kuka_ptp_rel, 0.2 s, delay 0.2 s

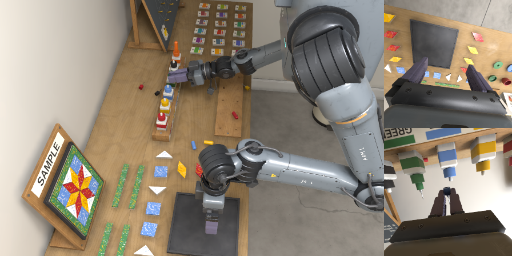R joints -29 12 1 94 -1 10 11, 420 -314 135, 96 5 -27, -5 100 0, 15. L joints -36 7 -1 136 28 -101 -22, 220 291 209, 0 0 -100, 0 100 0, 94. Torso joints 695. Base. Camera 218 822 1119, 7 -67 -74, -99 -11 0

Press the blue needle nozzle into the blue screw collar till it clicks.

R: PTP_REL {A1 0.13, A2 -0.25, A3 -0.10, A4 -0.15, A5 0.33, A6 0.10, A7 -0.37}
R: GRIP(0.4)
L: PTP_REL {A1 0.03, A2 -0.01, A3 0.11, A4 0.01, A5 0.01, A6 -0.05, A7 -0.10}
